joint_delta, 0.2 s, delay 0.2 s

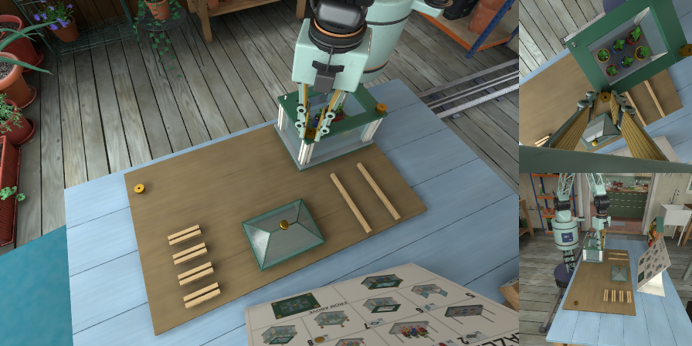R joints -17 35 112 0 34 -9, 703 209 177, 0 0 -100, -44 90 0, 24. Torso joints 167. Base. Camera 1098 393 680, -37 -34 -86, -66 75 -1

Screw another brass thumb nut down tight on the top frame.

R500500499502500881495 B500500500
